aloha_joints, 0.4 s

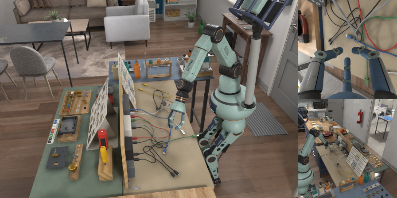R joints -32 25 115 104 14 58, 455 375 990, 36 55 -75, -46 -60 -66, 27, tips 0 -21 147, 19 11 147, -18 11 147. Torso joints 293. Base. Camera 707 1479 1965, -8 -82 -57, -99 11 -2
[-0.562, 0.438, 2.003, 1.813, 0.237, 1.007, 0.19, 0.000, -0.021, 0.147, 0.019, 0.011, 0.147, -0.018, 0.011, 0.147, 0.293, 0.000, 0.000, 0.000]

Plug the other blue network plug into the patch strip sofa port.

[-0.580, 0.631, 1.897, 2.281, 0.373, 0.466, 0.19, 0.000, -0.021, 0.147, 0.019, 0.011, 0.147, -0.018, 0.011, 0.147, 0.293, 0.000, 0.000, 0.000]
